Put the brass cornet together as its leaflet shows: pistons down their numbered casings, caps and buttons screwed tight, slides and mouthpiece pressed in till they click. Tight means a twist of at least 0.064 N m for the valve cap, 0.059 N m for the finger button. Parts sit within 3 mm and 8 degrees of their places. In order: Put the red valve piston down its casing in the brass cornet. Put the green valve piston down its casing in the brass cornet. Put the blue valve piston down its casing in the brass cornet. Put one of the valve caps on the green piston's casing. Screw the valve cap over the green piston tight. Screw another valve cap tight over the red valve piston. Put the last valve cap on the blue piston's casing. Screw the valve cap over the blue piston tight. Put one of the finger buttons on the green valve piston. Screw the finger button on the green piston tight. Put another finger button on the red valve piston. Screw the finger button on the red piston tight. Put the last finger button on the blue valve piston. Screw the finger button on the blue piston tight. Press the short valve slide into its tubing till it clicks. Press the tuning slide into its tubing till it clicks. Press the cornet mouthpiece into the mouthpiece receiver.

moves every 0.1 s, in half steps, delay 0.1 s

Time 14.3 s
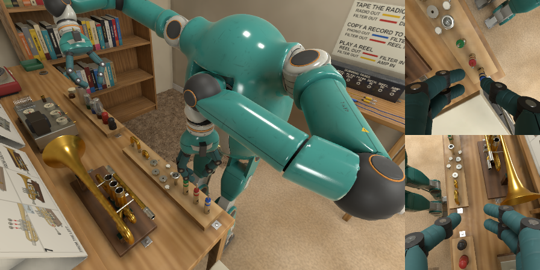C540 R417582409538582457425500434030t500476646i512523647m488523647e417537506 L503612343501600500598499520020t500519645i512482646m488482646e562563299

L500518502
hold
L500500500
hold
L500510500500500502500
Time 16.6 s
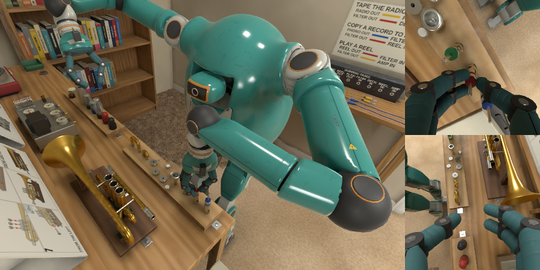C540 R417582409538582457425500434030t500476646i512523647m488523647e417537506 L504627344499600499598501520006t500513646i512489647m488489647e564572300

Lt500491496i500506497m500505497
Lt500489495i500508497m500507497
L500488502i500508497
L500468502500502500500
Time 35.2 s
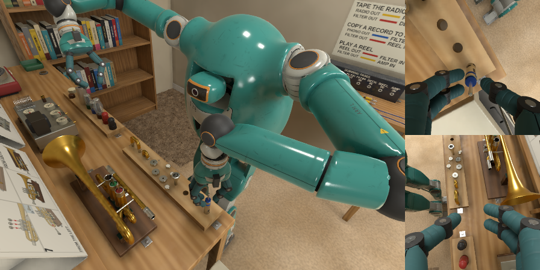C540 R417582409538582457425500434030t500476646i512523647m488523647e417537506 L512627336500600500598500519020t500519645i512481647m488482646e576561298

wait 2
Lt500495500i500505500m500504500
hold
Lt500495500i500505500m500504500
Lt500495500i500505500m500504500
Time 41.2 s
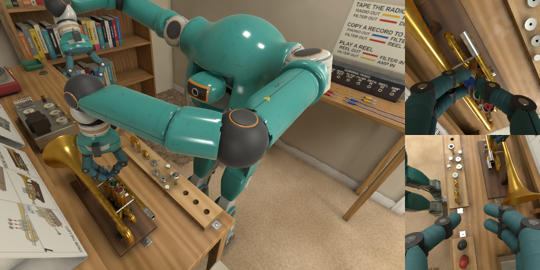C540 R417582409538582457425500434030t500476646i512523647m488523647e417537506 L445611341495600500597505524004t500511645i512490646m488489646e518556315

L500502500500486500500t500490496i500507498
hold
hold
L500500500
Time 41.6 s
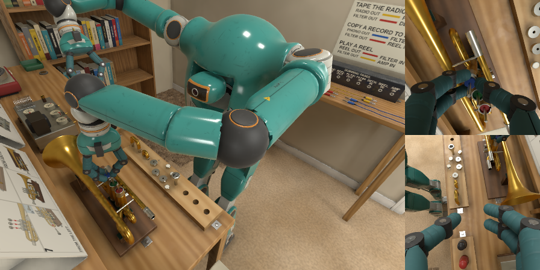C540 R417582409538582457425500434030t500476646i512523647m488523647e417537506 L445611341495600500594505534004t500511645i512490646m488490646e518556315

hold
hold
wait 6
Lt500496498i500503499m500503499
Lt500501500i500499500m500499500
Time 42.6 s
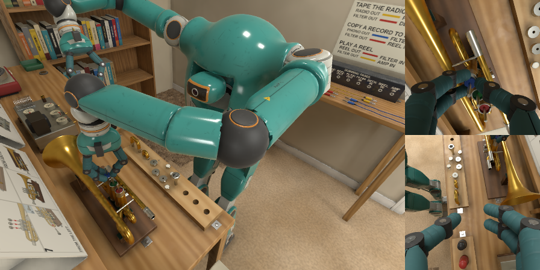C540 R417582409538582457425500434030t500476646i512523647m488523647e417537506 L445611341495600500594505534004t500511645i512490647m488489646e518556315

Lt500502500i500498500m500498500
Lt500503500i500497500m500497500
Lt500503500i500496500m500496500
Lt500506500i500493500m500493500
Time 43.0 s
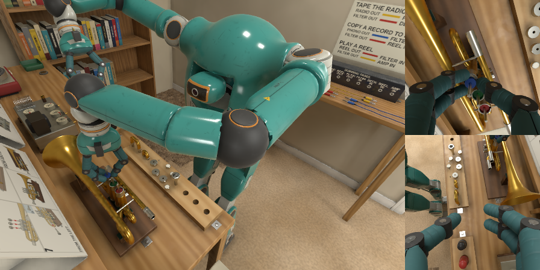C540 R417582409538582457425500434030t500476646i512523647m488523647e417537506 L445611341495600500594505534009t500514646i512488647m488487646e518556315

Lm500495500
Li500496500
hold
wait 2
R517508487505498505500 L500478500
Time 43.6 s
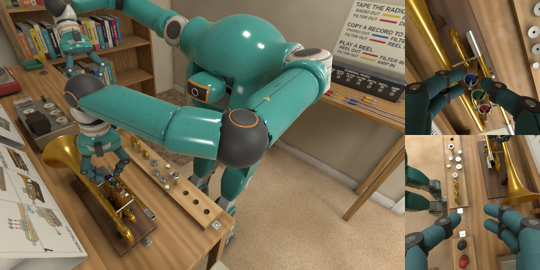C540 R417582409538582457425500434030t500476646i512523647m488523647e417537506 L445611341495600500594505534020t500519646i512482647m488482646e518556315

R538518472509494510500 L502458500500498500500
R556526459512492514500 L513450495503496503500
R566532450515492517500 L531456490510492506500
R576534442517490518500 L554468484517486510500
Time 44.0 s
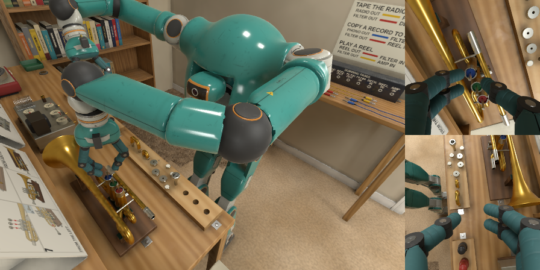C540 R424586404534587463427499431030t500476646i512523647m488523647e412544500 L446604341494600501593505536021t500519646i512482647m488482646e519552314

R582536440519488520500 L569482479522482515500
R582536440520488522500 L577488477525480516500
R582538440518488522500 L579488478525480516500
R582538440518488522500 L577488479525480516500
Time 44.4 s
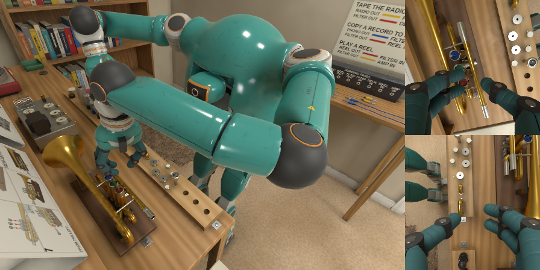C540 R441593392523595478434498425030t500476646i512523647m488523647e402556474 L459599337483598514587509548021t500519646i512482647m488482646e538554303

R580540443520488522500 L577488479525482516500
R571542447520488524500 L577488477527482516500
R561546454520488522500 L577488479527480516500
R556560459512492516500 L577488479525480516500
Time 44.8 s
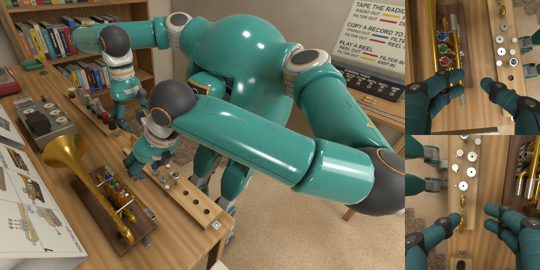C540 R457602381507600494441499419030t500476646i512523647m488523647e404560439 L476596333467591527578510561021t500519646i512482647m488482646e565558298

R550574463506496507500 L577488479525480516500
R538582472 L576490481525480516500
R528582479e519542479 L576490481525482516500
R517570487498500500500 L571490480525482516500e614448552
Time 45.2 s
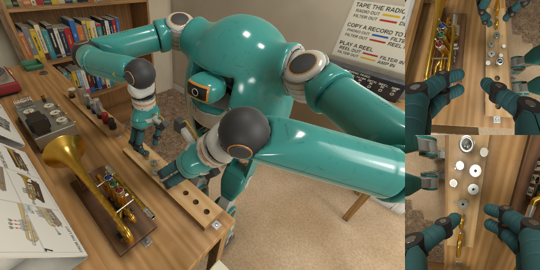C540 R467617373500600501444501417030t500476646i512523647m488523647e412568422 L492593329451579537567507574021t500519646i512481647m488482646e595556302

R509554494 L565490481522484515500
R503528497 L554492486517486512500
R500510500 L541496490513490509500
L521498493507494504500
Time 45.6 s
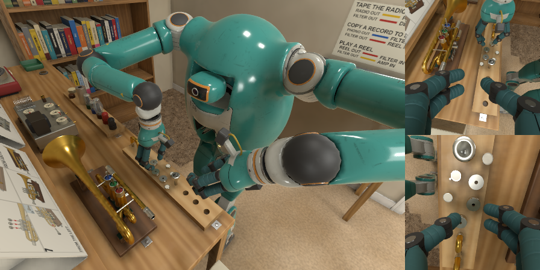C540 R470629371500600500444500417030t500476646i512523647m488523647e414574421 L506591326438567541557501582021t500519646i512482647m488482646e615544313

hold
hold
R500500500
R500502500
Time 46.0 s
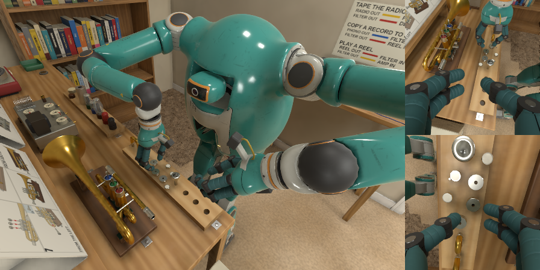C540 R470629371500600500444500417030t500476646i512523647m488523647e414574421 L509591325436564542555500584021t500519646i512481647m488482646e618540316

R502518500
R504534499500498500500
R504540499 L500500500
R500538500
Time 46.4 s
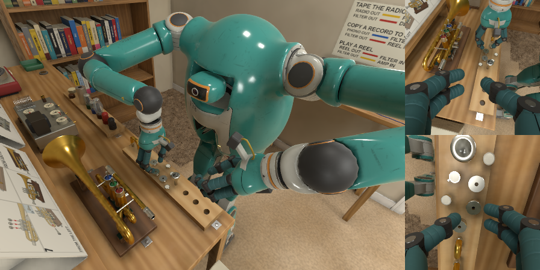C540 R470632371500600500445500417030t500476646i512523647m488523647e415576421 L509591325436565542555500584021t500519646i512481647m488482646e618540316

R500532500
R500524500
R500512500
hold
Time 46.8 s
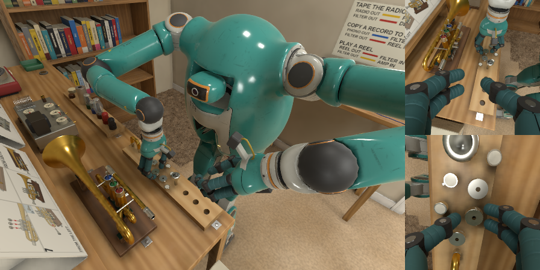C540 R471639371500600500445500417030t500476646i512523647m488523647e416580422 L509591325436565542555500584021t500519646i512481647m488482646e618540316

hold
Rt500505500i500495500m500494500
hold
Rt500505500i500495500
Rt500505500i500495500m500494500
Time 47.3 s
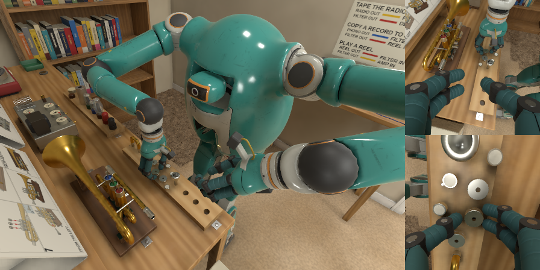C540 R471640371500600500445500417022t500480646i512519647m488519647e416580422 L509591325436565542555500584021t500519646i512481647m488482646e618540316

Rt500505500i500495500m500494500
Rt500501500i500495500m500499500
Rt500503499i500498499m500497499
Rt500506497i500496498m500495497
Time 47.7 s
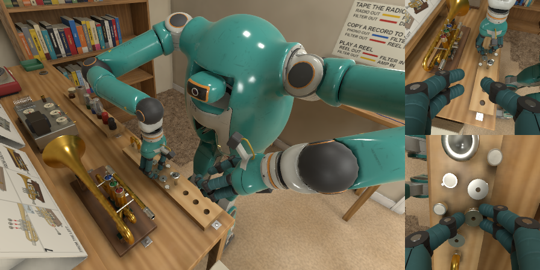C540 R471640371500600500445500417018t500481646i512516647m488516648e416580422 L509591325436565542555500584021t500519646i512481647m488482646e618540316

Rt500510496i500494497m500492497
hold
R500490500
R500468500
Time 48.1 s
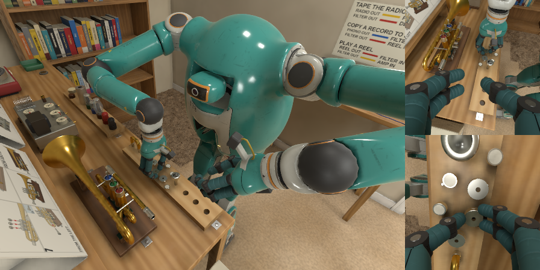C540 R471640371500600500445500417015t500483645i512515646m488516647e416580422 L509591325436565542555500584021t500519646i512481647m488482646e618540316

R500444498
R499426496500500498500
R493414487500504498500
R485410473500508500500
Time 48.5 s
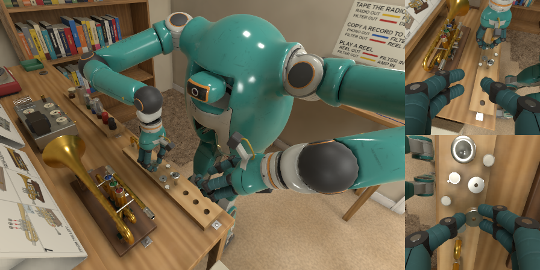C540 R470629370501600499445500417015t500483645i512515646m488516647e415574421 L509591325436565542555500584021t500519646i512481647m488482646e618540316

R478416454500514500500
R473426441500518500500
R464440431502518500500
R458452424500516502500
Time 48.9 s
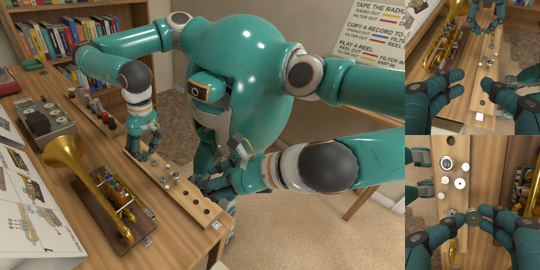C540 R466611362501600499437500422015t500483645i512515646m488516647e415564416 L509591325436565542555500584021t500519646i512481647m488482646e618540316

R454468423500512502500
R453484427t500510497i500494498m500491497
R457496437
R465502449
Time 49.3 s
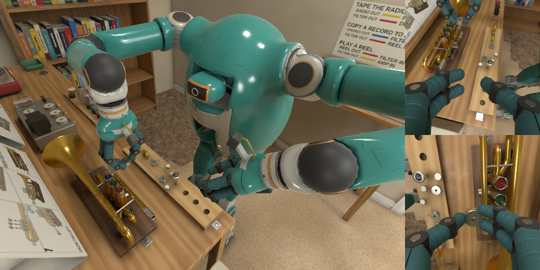C540 R457604345501600501431501428015t500483645i512515646m488516647e420558409 L509591325436565542555500584021t500519646i512481647m488482646e618540316

R476502469
R491502488
hold
R500500500
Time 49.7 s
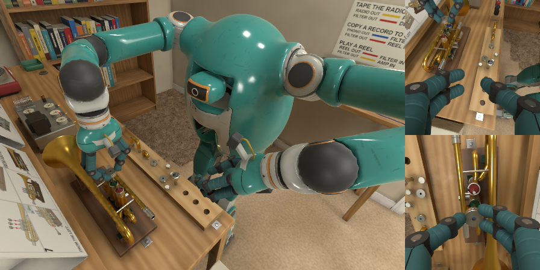C540 R451604338500600500431500428015t500483645i512515646m488516647e422557406 L509591325436565542555500584021t500519646i512481647m488482646e618540316

hold
R500502498
R499504496
R499508496
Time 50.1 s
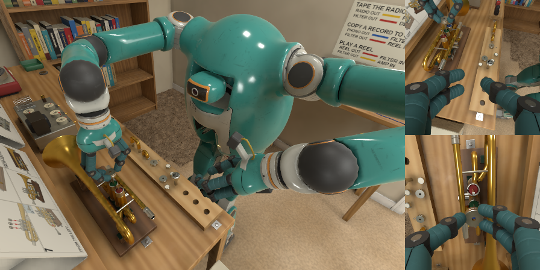C540 R451604337500600500431500428015t500483645i512515646m488516647e422557406 L509591325436565542555500584021t500519646i512481647m488482646e618540316

R500510498
R500512498
R500512500
R500512500
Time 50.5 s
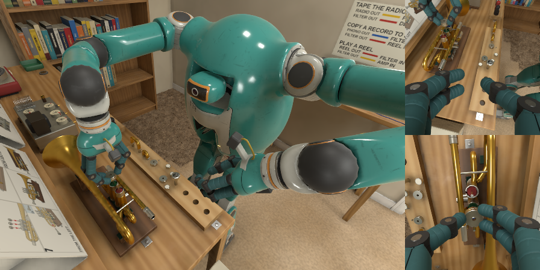C540 R451606337500600500431500428015t500483645i512515646m488516647e423558406 L509591325436565542555500584021t500519646i512481647m488482646e618540316

R500510500
R500510500
R500510500e496498501
R500510500
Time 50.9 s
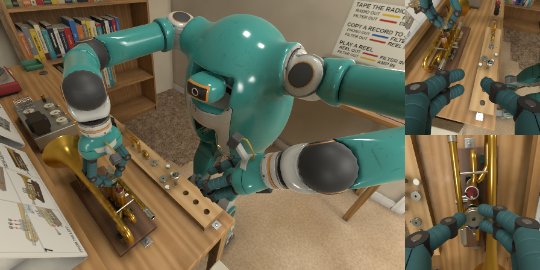C540 R451609337500600500431500428015t500483645i512515646m488516647e423559406 L509591325436565542555500584021t500519646i512481647m488482646e618540316

R500510500
R500510500
R500512500
R500510500
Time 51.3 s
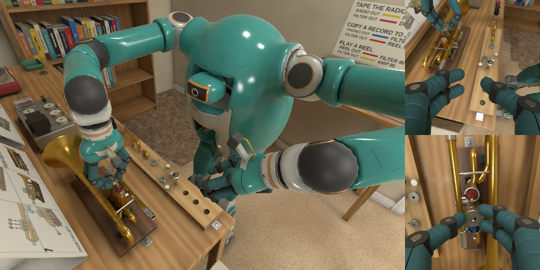C540 R451611337500600500431500428015t500483645i512515646m488516647e422560406 L509591325436565542555500584021t500519646i512481647m488482646e618539316

R500508500
hold
hold
R500504500t500507498i500496499m500494498
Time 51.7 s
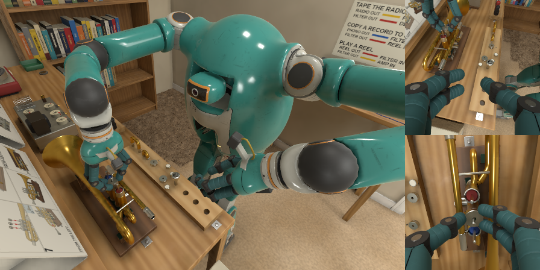C540 R451612337500600500431500428015t500483645i512515646m488516647e422561406 L509591325436565542555500584021t500519646i512481647m488482646e618540316

Rt500502500i500499500m500498500
Rt500499500i500501500m500501500
Rt500498500i500502500m500503500
Rt500497499i500504500m500504500
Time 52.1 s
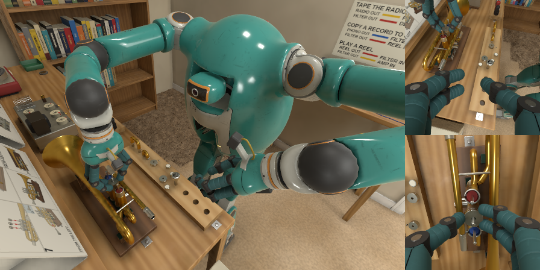C540 R451612337500600500431500428017t500481646i512516647m488516647e422561406 L509591325436565542555500584021t500519646i512481647m488482646e618540316

Rt500496499i500505500m500505500
hold
Rt500498500
R494500501
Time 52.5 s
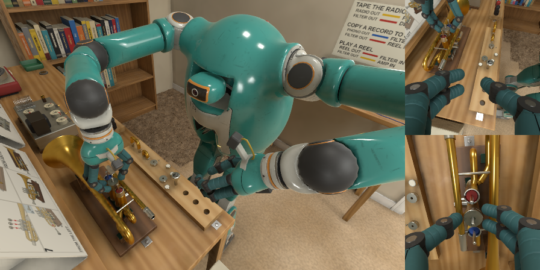C540 R451613337500600500431500428026t500478645i512521646m488521647e422561406 L509591325436565542555500584021t500519646i512481647m488482646e618540316

R474502504
R465504501
R500504475
R545502456
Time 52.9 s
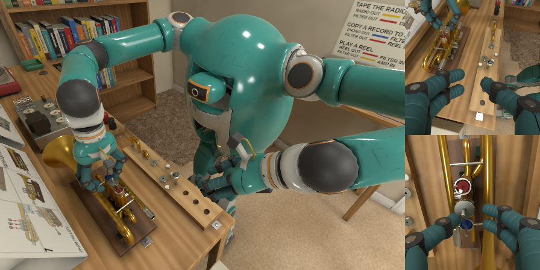C540 R447613337500600500431500428029t500475646i512521647m488521647e421561407 L509591325436565542555500584021t500519646i512481647m488482646e618540316

R562502474
R539502517500500502500t500507499
R489500554t500502500
R447498561
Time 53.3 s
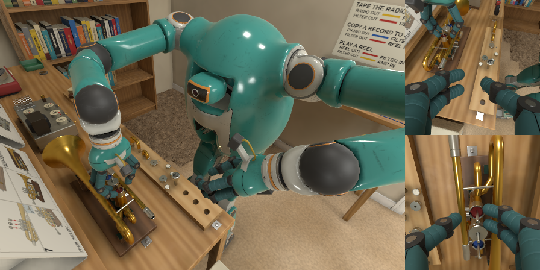C540 R456613335499600500431499427030t500478646i512524647m488525648e426562403 L509591324436564542555500584021t500519646i512481647m488482646e618540316

R443502527t500499500
R464504480i500494499
R513500443e536486456
R549500442i500499500
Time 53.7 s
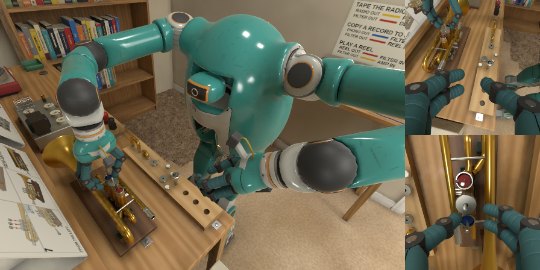C540 R448614336500600501431501428032t500473646i512522647m488522647e423561406 L509591325436565542555500584021t500519646i512481647m488482646e618540316

R558498475
R538502521t500506499
R489500554t500502500
R447500561
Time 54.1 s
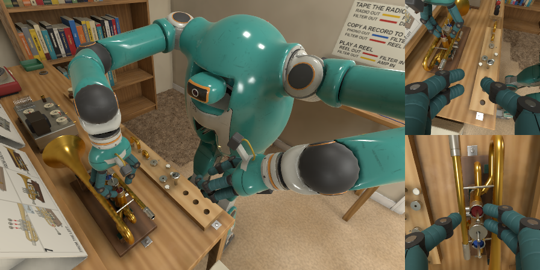C540 R456613335499600500431499427031t500477646i512524647m488526648e426561403 L509591324436564542555500584021t500519646i512481647m488482646e618540316

R443504527m500493499
R464502480
R511498444m500499500
R550500444
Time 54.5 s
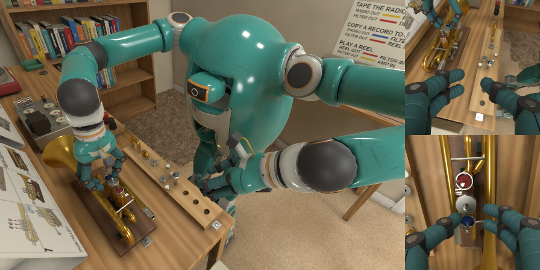C540 R446613337500600500431500428028t500477646i512522647m488521647e420562409 L509591325436565542555500584021t500519646i512481647m488482646e618540316

R560500475
R538502519t500506498e495500505
R489500554t500501499e459500543
R447500561
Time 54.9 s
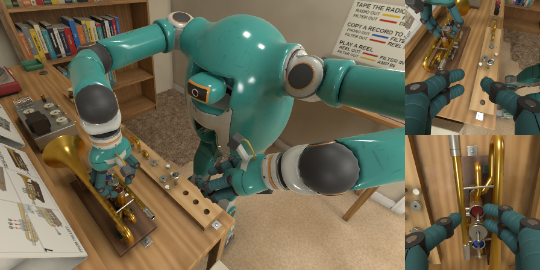C540 R456613335499600500431499427030t500478645i512524647m488526648e426562403 L509591324436564542555500584021t500519646i512481647m488482646e618540316

R443504527m500493498
R462502481
R511498446m500498499
R550500444
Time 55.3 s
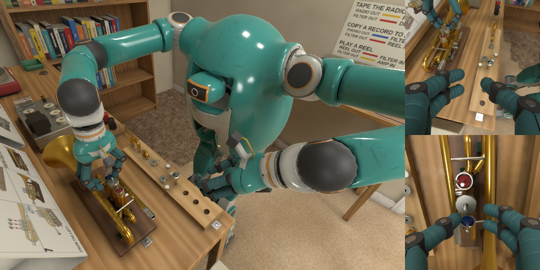C540 R446613337500600500431500428028t500476645i512522647m488521646e420562409 L509591325436565542555500584021t500519646i512481647m488482646e618540316

R560500475
R536502520t500505500
R489500554t500502500m500501501
R447500561
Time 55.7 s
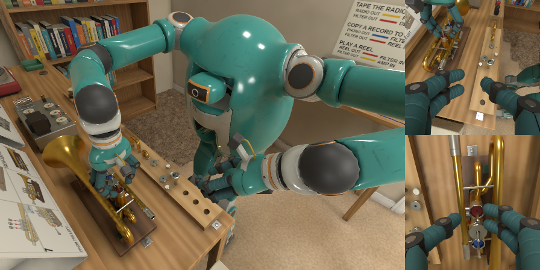C540 R456613335499600500431499427030t500477646i512524647m488525647e426562403 L509591324436564542555500584021t500519646i512481647m488482646e618540316

R443504527m500494499
R464502480
R511498444e537486458
R547500443e548486447
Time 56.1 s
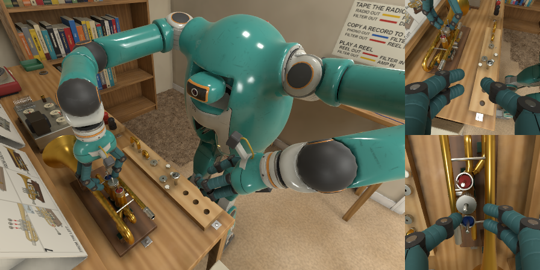C540 R446613337500600500431500428028t500477646i512522647m488522647e420562409 L509591325436565542555500584021t500519646i512481647m488482646e618540316

R560500475t500504499
R538504521t500506499
R489500554t500501500
R447498561
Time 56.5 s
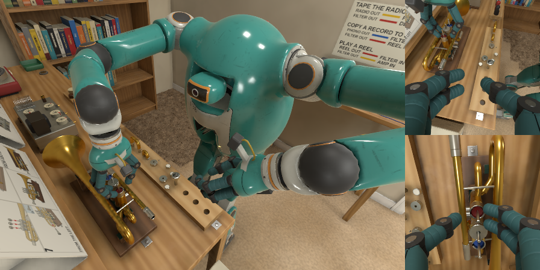C540 R456613335500600500431499427030t500477646i512524647m488525647e426561403 L509591324436564542555500584021t500519646i512481647m488482646e618540316

R441502527
R462502481
R511500446
R549500442
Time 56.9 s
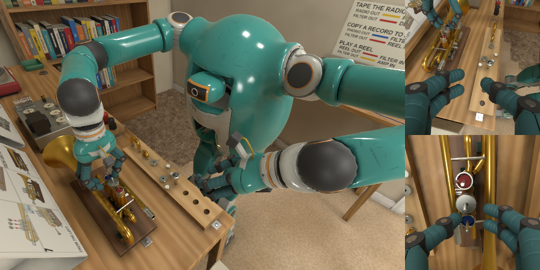C540 R446613338500600500431500428028t500477646i512522647m488522647e420562409 L509591325436565542555500584021t500519646i512481647m488482646e618540316

R560500475t500504499
R538502519t500505499
R489500556e459502543
R447498561t500501500
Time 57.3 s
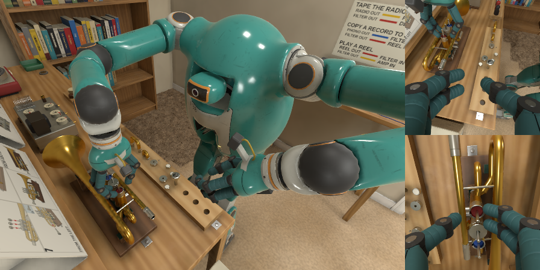C540 R456613335500600500431499427030t500477646i512524647m488525647e426562403 L509591324436564542555500584021t500519646i512481647m488482646e618540316

R441502527
R464502480
R511500446
R549500442
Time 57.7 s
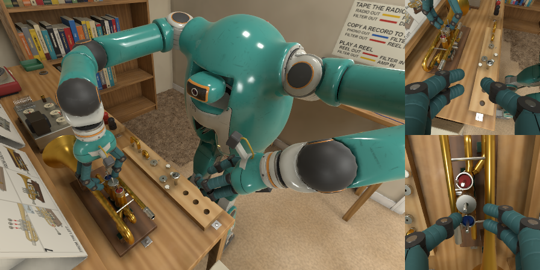C540 R446613338500600500431500428028t500477646i512522647m488522647e420562409 L509591325436565542555500584021t500519646i512481647m488482646e618540316

R560500475
R538502519
R489502554
R453498559500498500500m500499500
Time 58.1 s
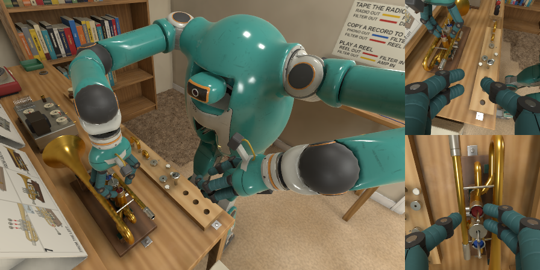C540 R456613335499600500431499427030t500477646i512524647m488525647e426562403 L509591324436564542555500584021t500519646i512481647m488482646e618540316

R469502524502488500500
R499502482502476500500
R512502474501472498500i500493498m500498499e517490479
R507500488502474500500m500499500
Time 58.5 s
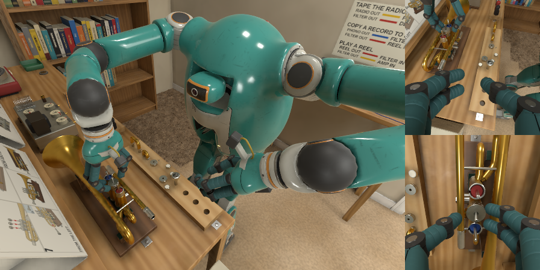C540 R451613338500600500440500420028t500477646i512523647m488522647e422562407 L509591325436565542555500584021t500519646i512481647m488482646e618540316

R498500499500486500500i500499500
hold
R500500500
hold
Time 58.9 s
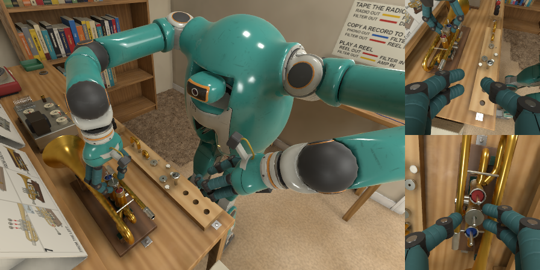C540 R451613337500600500447500415027t500477646i512521647m488521647e423561406 L509591325436565542555500584021t500519646i512481647m488482646e618540316

hold
Rt500502500i500499500m500499500
Rt500506500i500495500m500494500
hold
Rt500506500i500495500m500494500
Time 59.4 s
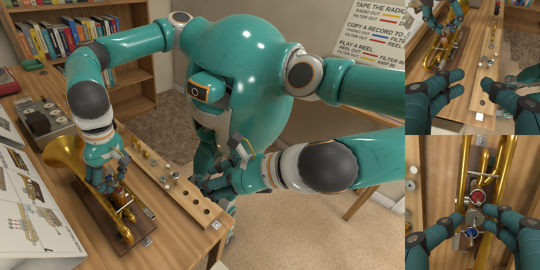C540 R451613337500600500447500415024t500479646i512520647m488520647e423561406 L509591325436565542555500584021t500519646i512481647m488482646e618540316

R500500500500498500500t500506500i500499500m500499500
Rt500504499i500497499m500496499
Rt500508496i500494497m500493497
Rt500511495i500490497m500489496
